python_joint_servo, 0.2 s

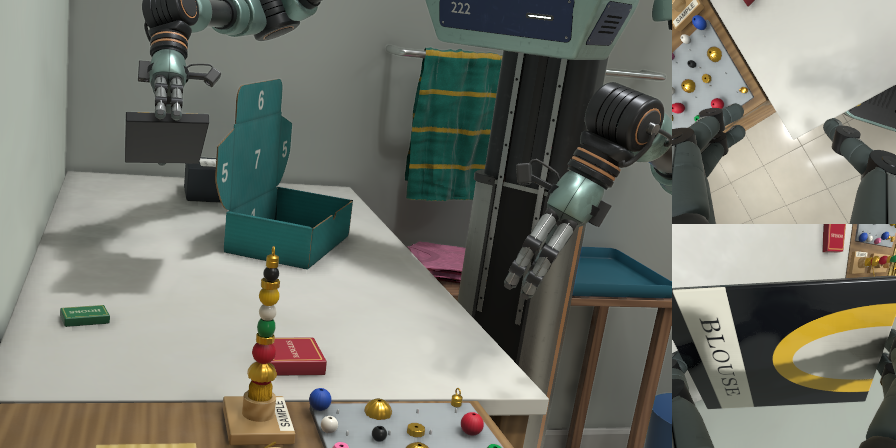R joints -7 61 108 80 -63 -39, 481 -362 1019, 37 42 -83, 53 63 56, 126, tips 0 -93 133, 12 91 135, -12 90 135. L joints -15 16 128 28 -91 25, 391 221 945, 30 -25 -92, -94 -25 -24, 76, tips 0 48 146, 12 -46 146, -12 -46 146. Torso joints 828. Base. Camera 1363 606 1270, -79 -56 -27, -60 79 11
right.servo_j([-0.122, 1.065, 1.877, 1.404, -1.108, -0.679])
right.gripper.move(0.126)
right.move_thumb(0.000, -0.093, 0.133)
right.move_index(0.012, 0.091, 0.135)
right.move_middle(-0.012, 0.090, 0.135)
left.servo_j([-0.261, 0.284, 2.232, 0.484, -1.591, 0.444])
left.gripper.move(0.076)
left.move_thumb(0.000, 0.048, 0.146)
left.move_index(0.012, -0.046, 0.146)
left.move_middle(-0.012, -0.046, 0.146)
torso.move(0.828)
base.move(0.000, 0.000, 0.000)

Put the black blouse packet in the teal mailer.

right.servo_j([-0.113, 1.028, 1.996, 1.368, -1.136, -0.550])
right.move_thumb(0.000, -0.082, 0.140)
right.move_index(0.012, 0.082, 0.140)
right.move_middle(-0.012, 0.081, 0.140)
left.move_middle(-0.012, -0.045, 0.146)
